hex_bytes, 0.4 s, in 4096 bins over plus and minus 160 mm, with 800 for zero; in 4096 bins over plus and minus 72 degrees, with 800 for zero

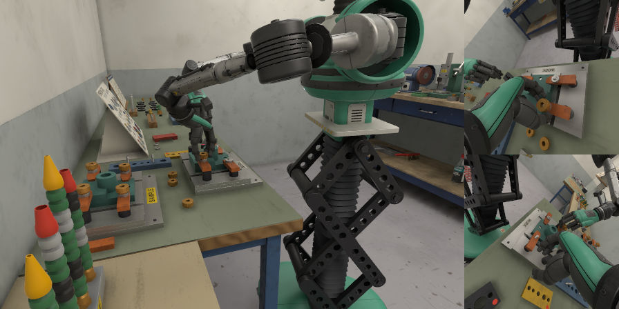R -111 250 1065, 1 100 -1, 40 -1 -92, 37, tips 15 21 124, 23 73 126, 6 73 125, -10 40 66, -22 39 60. L -92 284 808, 0 100 -2, -52 -2 -85, 33, tips 15 -23 124, 24 -71 125, 6 -71 125, -10 -41 65, -21 -40 59. Base. Camera 381, 0 33 94, 100 1 0

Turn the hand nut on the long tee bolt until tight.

8008008008008008009BC8008008008008008008008008008008008008008008007FB804800800805378A8480080080080080080080080080080080080D803810812800800800
